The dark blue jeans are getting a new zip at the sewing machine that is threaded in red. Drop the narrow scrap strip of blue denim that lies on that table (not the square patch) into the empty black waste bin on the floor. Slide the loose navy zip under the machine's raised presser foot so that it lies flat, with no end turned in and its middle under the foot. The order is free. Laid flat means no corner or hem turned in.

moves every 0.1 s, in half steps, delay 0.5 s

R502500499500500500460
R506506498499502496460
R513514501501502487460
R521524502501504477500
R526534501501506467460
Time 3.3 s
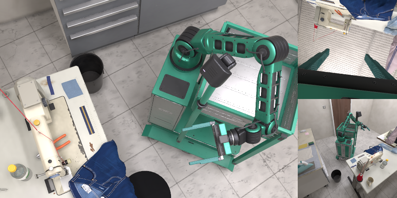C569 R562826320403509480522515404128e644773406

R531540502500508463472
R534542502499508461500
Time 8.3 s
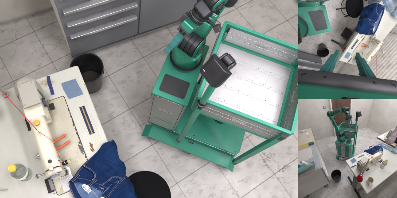C569 R539792414455586476447453430059e626760511

R410554455494512502500
R414556451493512500500
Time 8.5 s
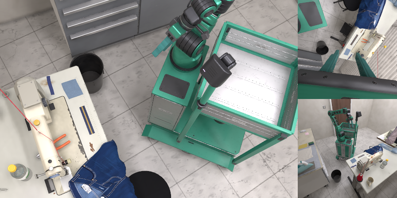C569 R528796411451585480444452433059e624756505

R416562447490512497500
R423566443489510496500
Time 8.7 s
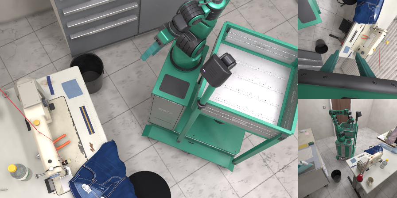C569 R517801408450585483440451436059e620751498

R426570440487510492500
R433572440486510491500
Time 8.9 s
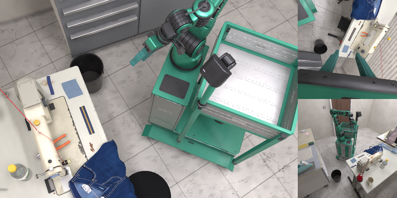C569 R507807404449584484437451440059e613747492

R436574440484510489500
R441578439483508487500
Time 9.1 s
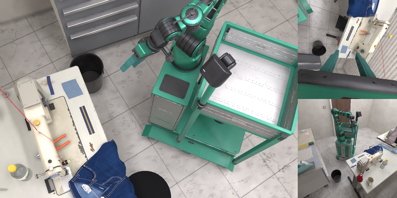C569 R497813399449584485434450444059e606743485

R442584441484508485500
R446584448481508481500
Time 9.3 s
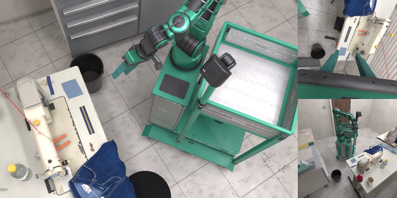C569 R489821394450585483431449449059e598740478

R445590449481506477500
R446592458481504474500
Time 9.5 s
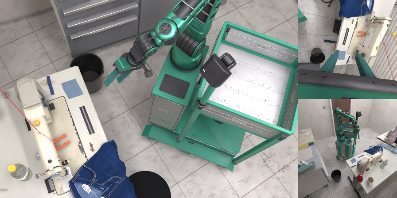C569 R482828388453586481427450454059e590738470

R448592464480502473500
R450594472479502468500
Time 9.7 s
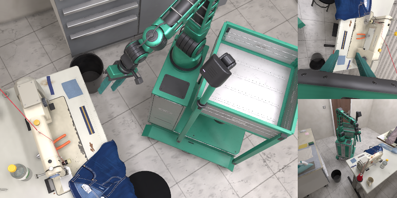C569 R475837382457587478423451459059e582737461

R455592479480502465500e347558441
R459588488478500464500e341570456
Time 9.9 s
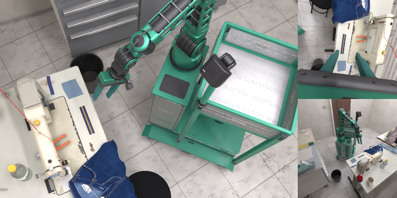C569 R469846376463589473418455465059e574738453

R465582493480498465500
R467580499481500464500
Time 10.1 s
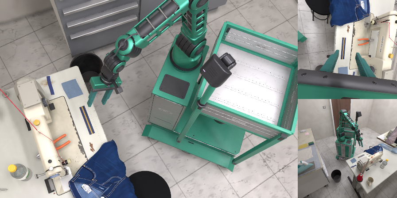C569 R463856372471590468413461469059e563739445

R470576500482500466500
R478558501487500475500
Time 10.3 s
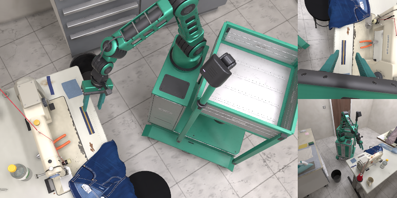C569 R458866370482591462409470472059e551743439

R487540499490500483500
R496516498
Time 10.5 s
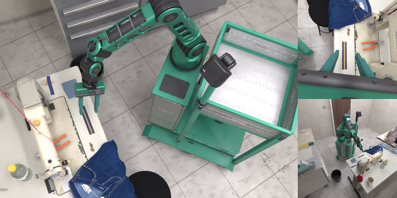C569 R453875369493589455405480474059e537749434

R498506501498500497500
hold
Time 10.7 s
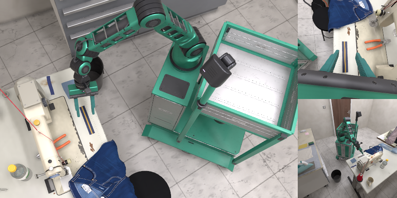C569 R449883369505586450403491475059e523757433

hold
hold
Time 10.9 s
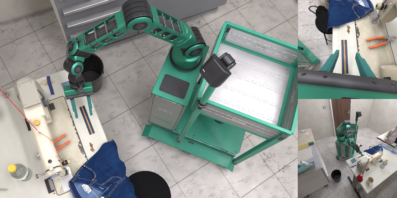C569 R447889369512583446403498476059e512764434

hold
R505498496
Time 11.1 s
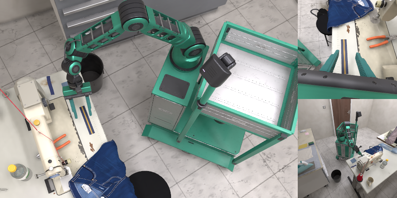C569 R446890370514582445403500476059e508767435

hold
hold
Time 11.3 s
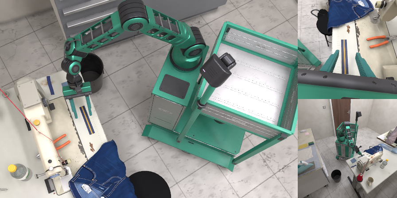C569 R446890370514582444403500476059e507767436

hold
R511506484500496500482
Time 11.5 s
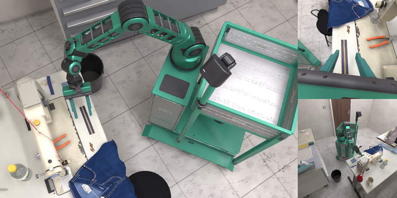C569 R447890370514582444403500476059e507767436

R519514471500490500500
R528524457500484500500
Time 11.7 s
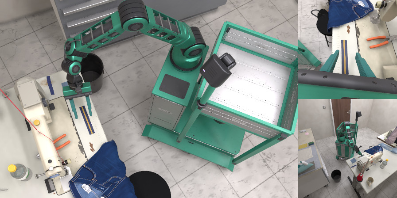C569 R447890369514582444403500475059e507767436

R533530451501482502500
R533530451501484502500
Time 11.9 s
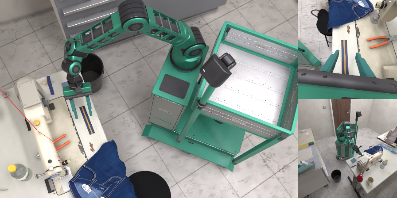C569 R447890369514582444403500476059e507767436

R524522465500488500500
R517522475500492500500
